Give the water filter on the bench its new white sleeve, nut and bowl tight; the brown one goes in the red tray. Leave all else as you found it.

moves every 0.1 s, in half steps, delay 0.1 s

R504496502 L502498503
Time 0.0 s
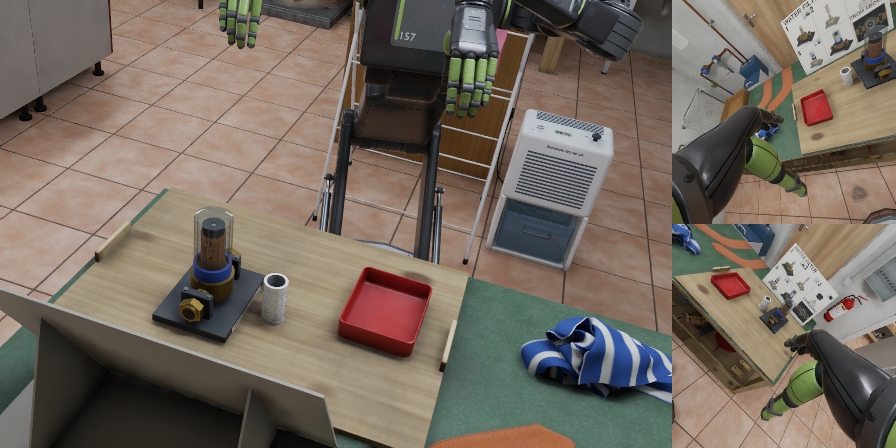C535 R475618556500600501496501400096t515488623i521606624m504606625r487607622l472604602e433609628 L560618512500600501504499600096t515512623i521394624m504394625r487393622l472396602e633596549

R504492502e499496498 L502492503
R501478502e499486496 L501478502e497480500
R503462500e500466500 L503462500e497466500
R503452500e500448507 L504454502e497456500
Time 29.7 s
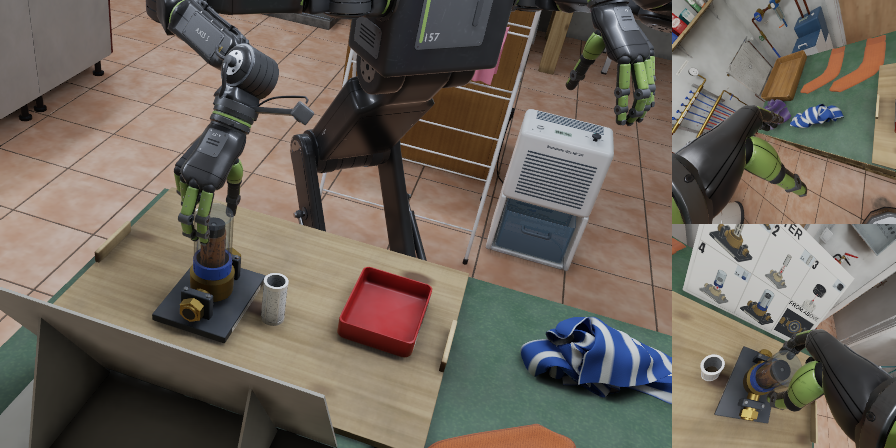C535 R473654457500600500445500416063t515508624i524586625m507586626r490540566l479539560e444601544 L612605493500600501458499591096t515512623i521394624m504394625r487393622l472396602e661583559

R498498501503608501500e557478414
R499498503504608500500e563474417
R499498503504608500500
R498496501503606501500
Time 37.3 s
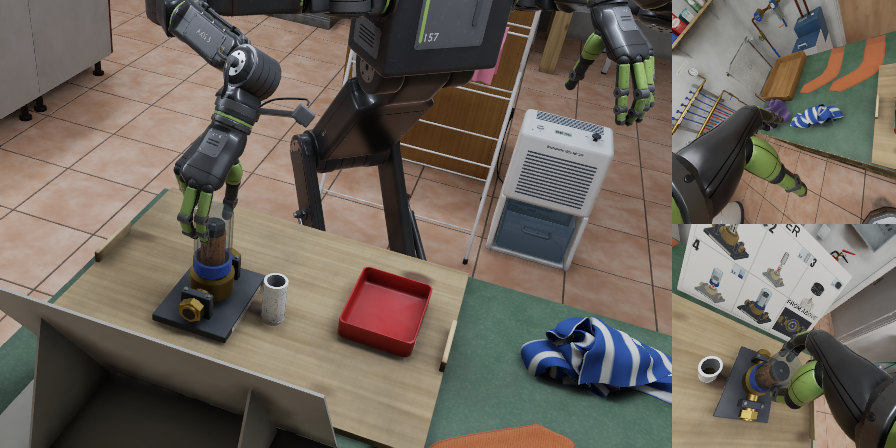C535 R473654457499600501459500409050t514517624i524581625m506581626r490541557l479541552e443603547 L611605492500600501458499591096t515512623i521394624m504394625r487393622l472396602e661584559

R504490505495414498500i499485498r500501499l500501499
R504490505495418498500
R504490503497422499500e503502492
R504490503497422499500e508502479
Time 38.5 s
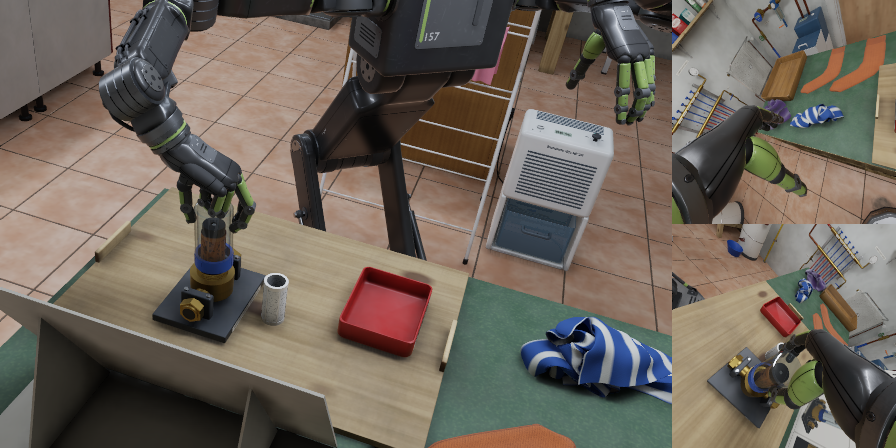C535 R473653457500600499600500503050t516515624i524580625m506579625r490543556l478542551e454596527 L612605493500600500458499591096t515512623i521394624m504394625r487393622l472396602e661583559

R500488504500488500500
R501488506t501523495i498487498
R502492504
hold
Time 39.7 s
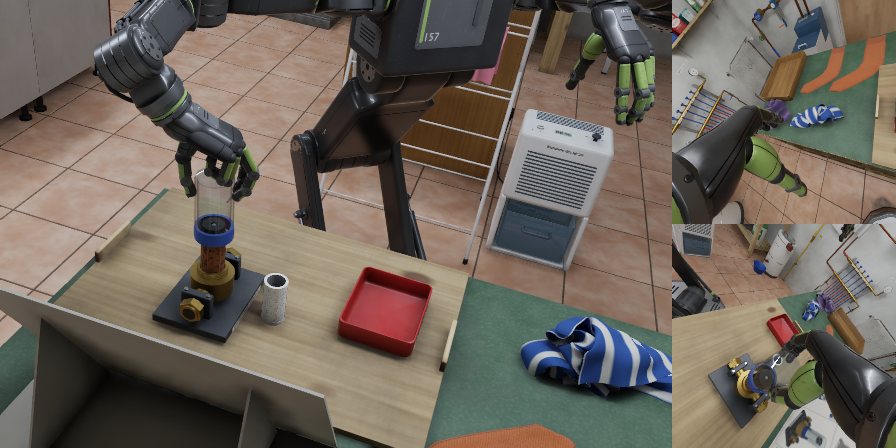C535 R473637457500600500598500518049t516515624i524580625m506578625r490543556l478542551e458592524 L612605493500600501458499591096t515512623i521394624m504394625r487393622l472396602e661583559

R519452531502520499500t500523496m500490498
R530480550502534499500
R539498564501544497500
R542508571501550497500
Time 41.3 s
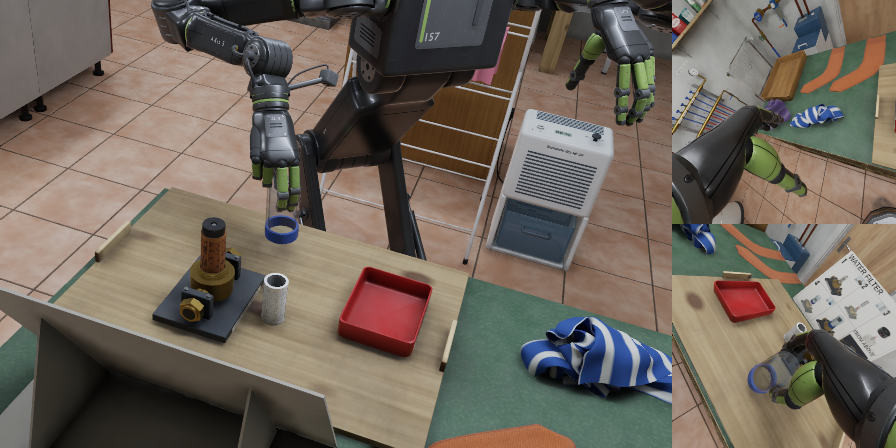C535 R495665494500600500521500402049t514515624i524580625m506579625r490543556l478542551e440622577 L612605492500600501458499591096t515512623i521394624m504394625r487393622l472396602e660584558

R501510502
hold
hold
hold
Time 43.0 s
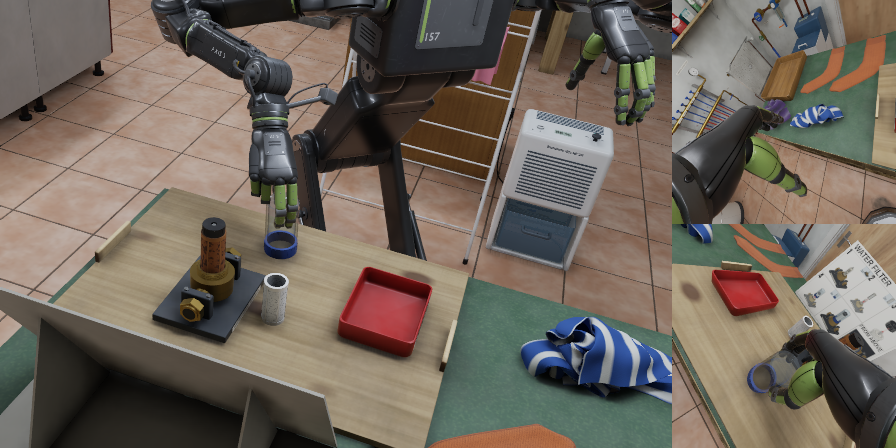C535 R495672494500600500521500402049t515516624i524580625m506579625r490543556l478542551e440622577 L612605493500600501458499591096t515512623i521394624m504394625r487393622l472396602e660584558

Rt500523495
hold
Rt500515498i499491500m500493499
R501498502498502501500t501504500i500498500m500498500
Rt501498500i500502500m500501500
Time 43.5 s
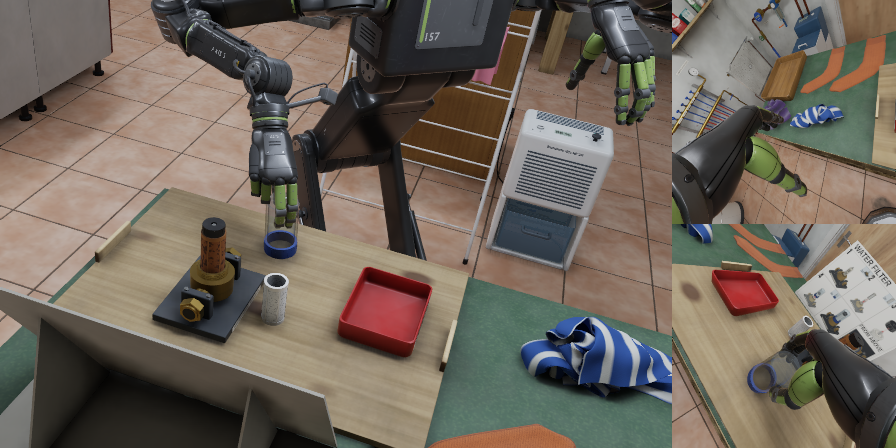C535 R495672494500600500521500402049t514515624i524580625m506579625r490543556l478542551e440622577 L612605493500600501458499591096t515512623i521394624m504394625r487393622l472396602e660584558

R502498504500502500500t501497500i500504500m500504500
R502496504t500493500i500506500m500507500r500500501l500500501
R501492502t500492500i500507500m500508500r500497503l500498504
R501484502t500494500i500503500m500504500r500497504l500499503
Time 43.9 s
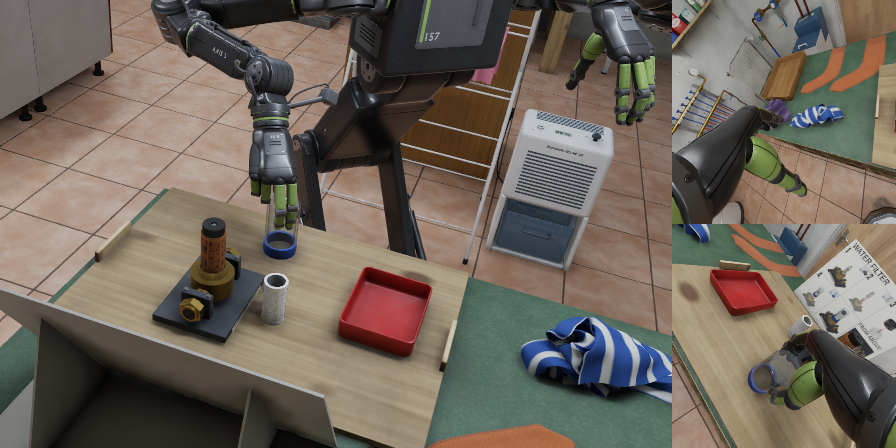C535 R495672494500600500519500402058t515511624i524585626m506583626r490543556l478542551e440622577 L612605493500600501458499591096t515512623i521394624m504394625r487393622l472396602e660584558

R502470504t500498500r500499506l501498505
R501456502501510502500i500499500r500500505l501500503
R496442497503544501500m501500500r500500504l500500503e501500464
R492438488503576501500l500500502e502492428
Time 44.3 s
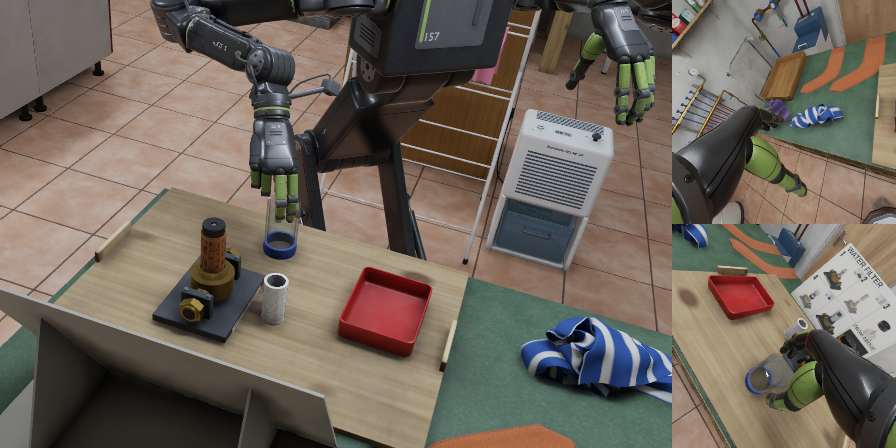C535 R495666494500600500516500401067t515506624i524588626m506587626r490541563l479540556e440621576 L612605493500600501458499591096t515512623i521394624m504394625r487393622l472396602e660584558

R484446475503590501500r500500502e501452398
R475458461503596501500t500509500i500492500m500492500l501499502e506418380
R469468453503600501500t500504500i499499500m500498499e521408375
R470472450503602501500t500501500i500499500m500499500
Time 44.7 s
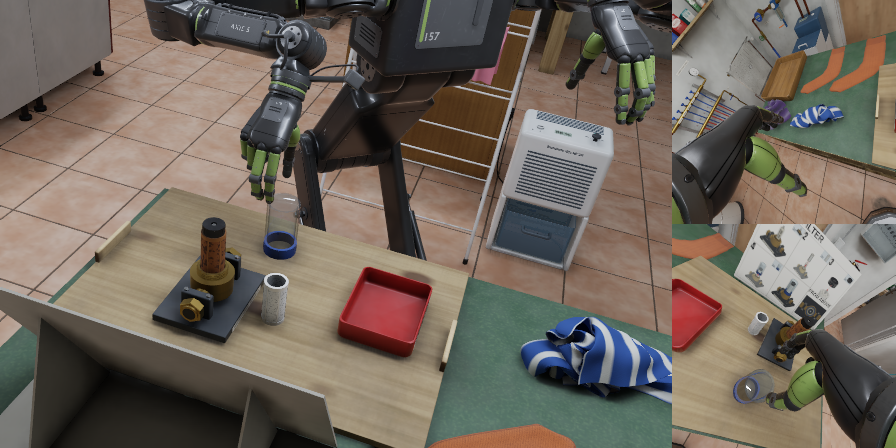C535 R491654488500600499453500412063t515508624i524586626m507585626r490540565l478539559e441612557 L612605493500600500458499591096t515512623i521394624m504394625r487393622l472396602e660583558

R470474450503602501500t500504500i500495500m500495500
R467476449503600501500t500504500i500496500m500495500
R467476449503600501500t500504500i500495500m500495500
R468474451503600501500i500499500e558454426
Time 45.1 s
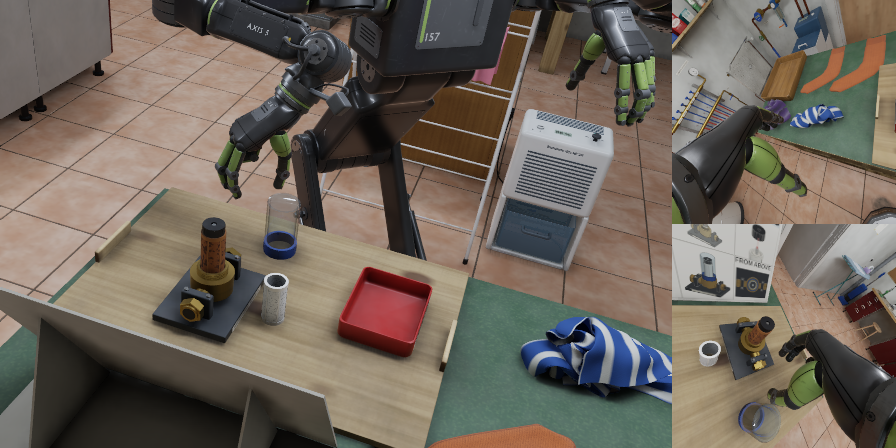C535 R485649477500600499405500469052t515513624i524581626m507580625r490540566l479539559e449597534 L612605492500600501458499591096t515512623i521394624m504394625r487393622l472396602e660583558

R470474450501598502500t500510499i499494499m500494499r500500499l500500499e562450434
R469476448501596502500t500501500i500499500m500499500r500500501l500500501e566454438
R466482447501588502500t499500500i500499500r500500501l500500501e567468444
R466492452500572500500t500497500e563484451
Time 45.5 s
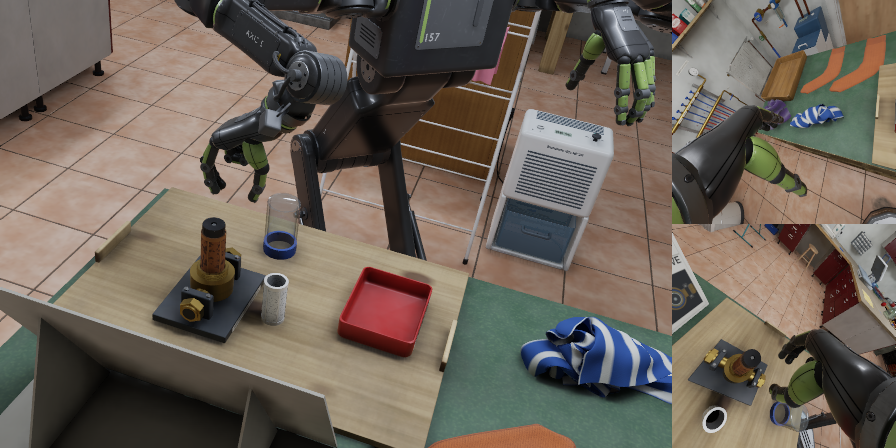C535 R478644465500600500409500542042t515519624i523576625m507575625r490540566l479539559e462587520 L612605493500600501458499591096t515512623i521394624m504394625r487393622l472396602e660583559

R476506467498542501500
R487516482
R494514496498502501500
R499508503
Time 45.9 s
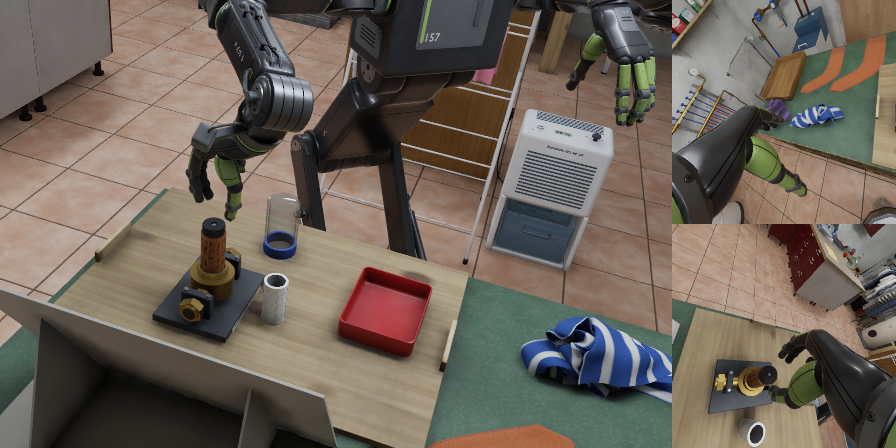C535 R474645457500600500429500571046t515517624i524577625m507577625r490540567l479539560e472586512 L612605492500600501458499591096t515512623i521394624m504394625r487393622l472396602e661583559

hold
R501498502
hold
hold
R500512504
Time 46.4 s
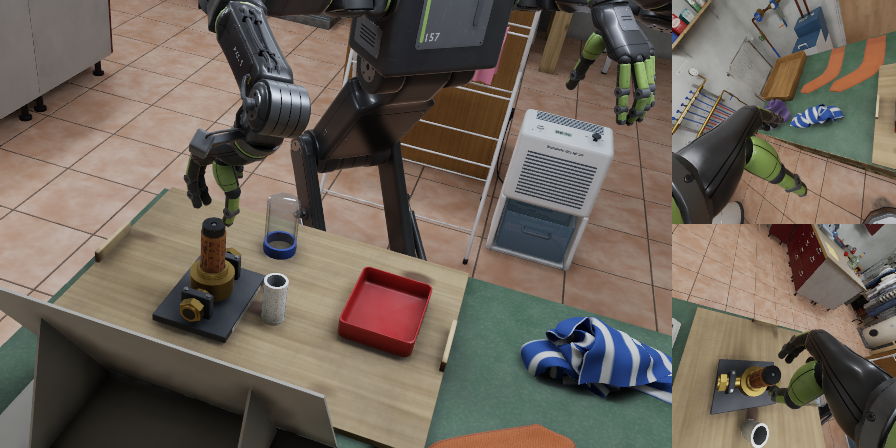C535 R473647457500600500429500571046t515517624i524577625m507577625r490540567l479539560e472586512 L612605493500600501458499591096t515512623i521394624m504394625r487393622l472396602e661583559

R498526505
R500528504
R502522504t500506500i500494500m500494500
R502514504t500512500i500488500m500488500
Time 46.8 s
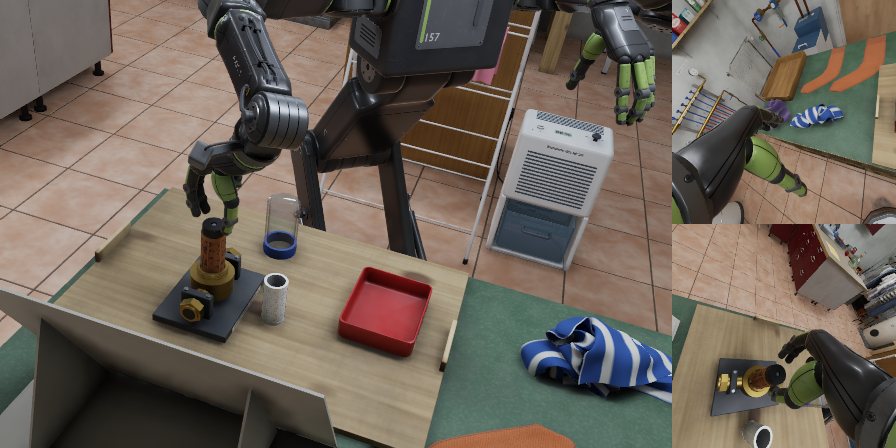C535 R473652457500600500429500571046t515517624i524577625m507577625r490540567l479539560e472588512 L612605493500600501458499591096t515512623i521394624m504394625r487393622l472396602e661583559

R502506504t500512500i500488500m500488500
R500502504t500506501i500494500m500494500
Rt500500499i500499500m500499500
R499500503t501517495i499492497m499492496r500500498l500500498
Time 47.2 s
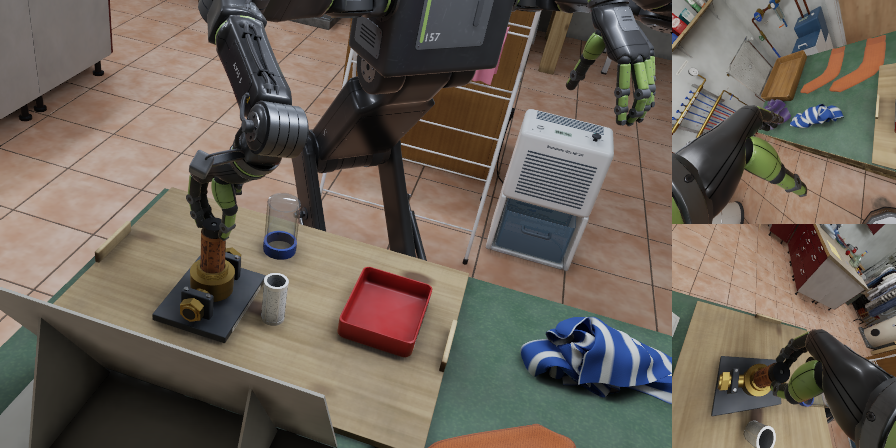C535 R473654457500600499429500570028t515524625i524567626m507566626r490540567l479539560e472589511 L612605493500600501458499591096t515512623i521394624m504394625r487393622l472396602e661583559

Rt503534487i498484494m499485493r500500497
R501498502500498500500t506544479i497479492m499480490r500500497l501500497
R502498504500490500500r500500497l501501497
R500498504500476500500t507544479i497478492m499478490r500500497
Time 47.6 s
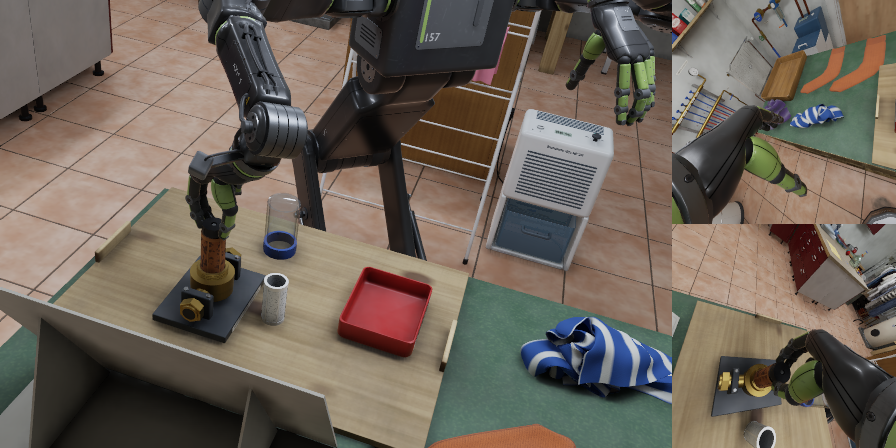C535 R473654457500600500429500570025t514525624i524565625m506566625r490540564l479539558e472589511 L612605493500600501458499591096t515512623i521394624m504394625r487393622l472396602e660583558

R500498504499442498500r500500497l500500498e473490522
R500500504497408499500t505541481i497478492m499479490r500500497l500500498
R501500502497390499500t502538484i496480493m499482492l500500498e433518556
R503500501497388499500t500534486i496481494m498484493r500501497l500501498
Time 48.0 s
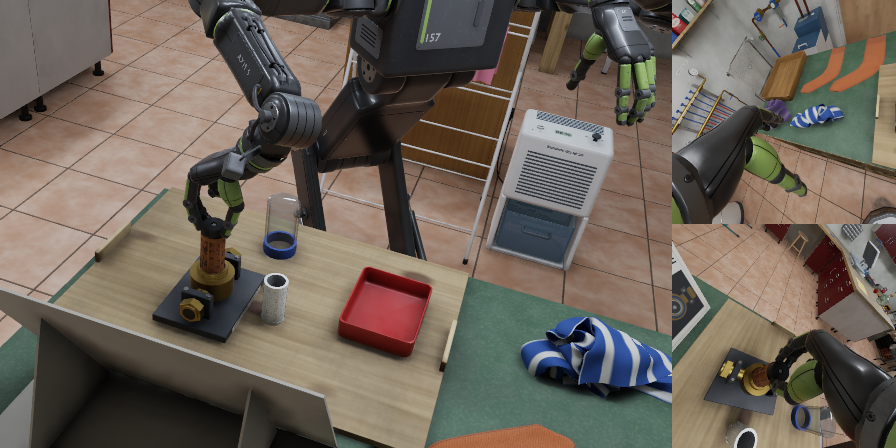C535 R473654457500600500406500535024t519526624i525566625m507564625r490540560l479540555e466588517 L612605493500600501458499591096t515512623i521394624m504394625r487393622l472396602e660584558

R504498500496386500500t499532488i496483494m498485493l500501498
R506498504496386500500t498530489m500487494l500501498
R507496506496386500500t498528490i497483494r499501498
R507496506497388499500t499527490l500501499
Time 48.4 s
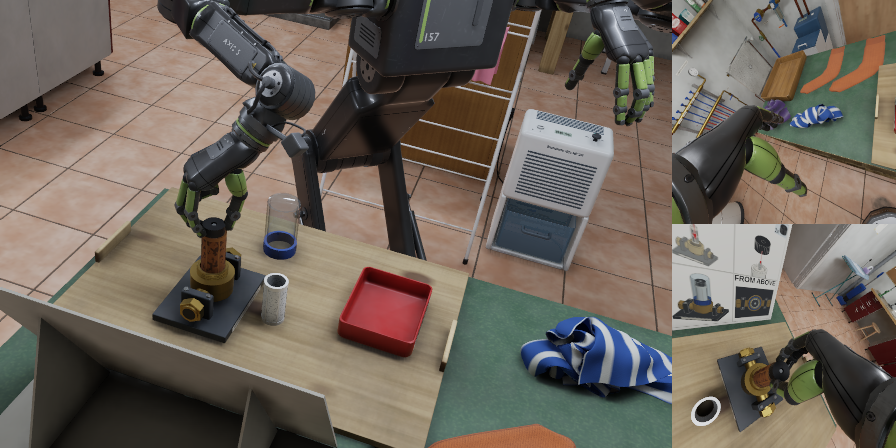C535 R472654457499600500412500453025t518527624i524567626m505565625r490541557l478541552e450596532 L611605492500600501458499591096t515512623i521394624m504394625r487393622l472396602e660583558

R507496506497392499500m500484493r500501499
R508494507495396498500t501530488i498480493m499482492r500501499e471518569
R506492508495404498500t502532487i498478492m499480491
R505490506496414500500t503533487
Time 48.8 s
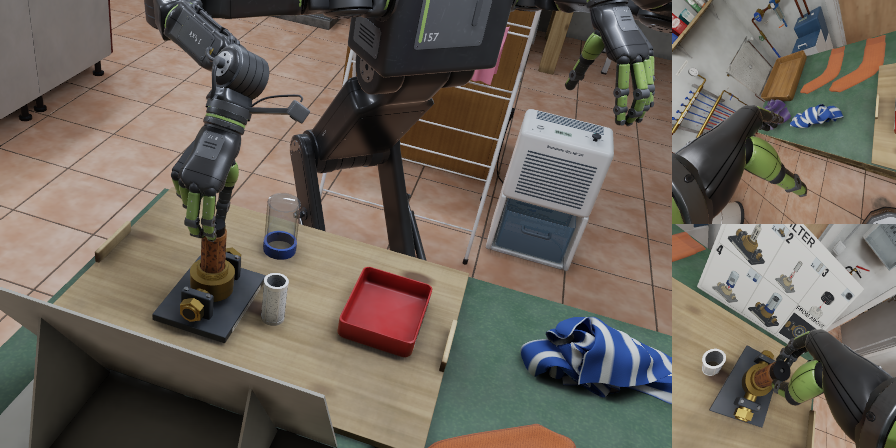C535 R472655457499600500473500404025t514528623i524567626m506567626r490542556l478542551e442604549 L611605492500600501458499591096t515512623i521394624m504394625r487393622l472396602e661584559

R505490506497420499500m500479491r500501500
R503490505497422499500t504532487
R503490505497422499500t505531488i495480493
R503490505497420499500t505529489i495481493m499480491
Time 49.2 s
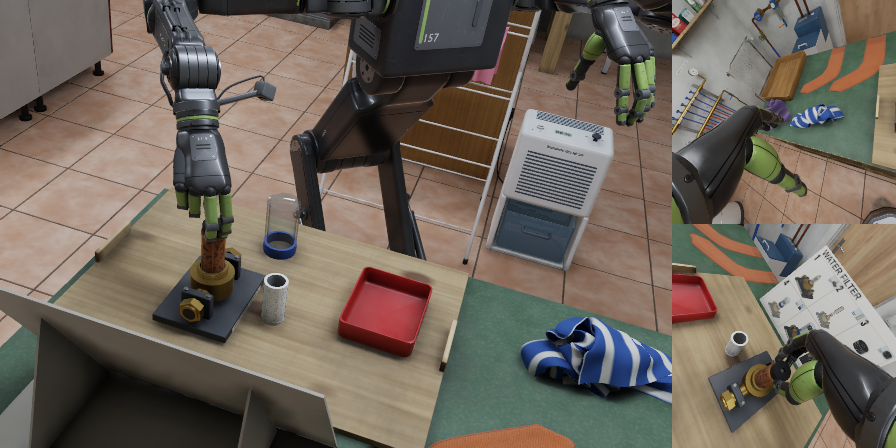C535 R472655457499600501535501406024t513528623i526566625m506567626r490543556l478542551e441604553 L612605492500600501458499591096t515512623i521394624m504394625r487393622l472396602e661584559

R503490505497416499500t505528490i495481494
R501492506498412501500m500481492
R501492506498404501500t504528490m501482492
R501492506498396501500t503525491i498482494m501484493
